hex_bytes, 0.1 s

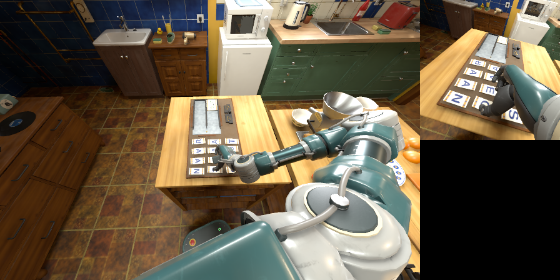R 22 595 289, -45 89 3, 3 -2 100, 40, tips 16 5 123, 16 78 109, 6 44 74, -10 40 66, -22 39 60. Base. Head -22 56. Camera 683, 0 83 56, 100 0 0

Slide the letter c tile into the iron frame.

7E17DC82B800800800B1080381E7D58067EA7FF800800800800800800800800800800800800800800
